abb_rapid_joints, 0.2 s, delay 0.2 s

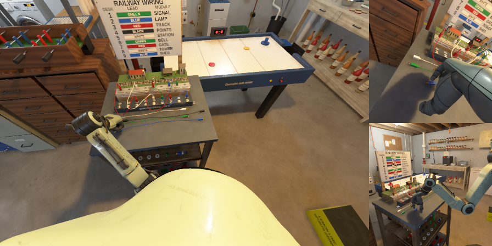R joints -61 23 112 -22 -110 46, 401 463 35, -11 13 -99, 99 10 -10, 49, tips 20 10 149, 20 103 150, 8 52 89, -13 48 80. Torso joints 548. Base. Camera 101 15 668, 57 12 -81, 20 -98 0
MoveAbsJ [-60.6,23.4,112.3,-22.5,-109.6,45.5], vmax, fine, tool0;
g_MoveTo 48.7;
Set_thumb [19.6,9.8,148.7];
Set_index [19.6,102.7,149.9];
Set_middle [8.3,52.4,89.4];
Set_ring [-13.0,48.1,80.0];
Set_torso [548.0];
Set_base [0.0,0.0,0.0];

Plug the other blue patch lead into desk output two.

MoveAbsJ [-58.6,20.9,117.3,-20.6,-106.8,48.9], vmax, fine, tool0;
g_MoveTo 30.5;
Set_thumb [21.8,23.2,129.0];
Set_index [21.7,89.8,130.9];
Set_middle [8.2,52.4,89.5];
Set_ring [-13.8,48.9,80.5];
Set_base [-0.1,0.0,0.0];
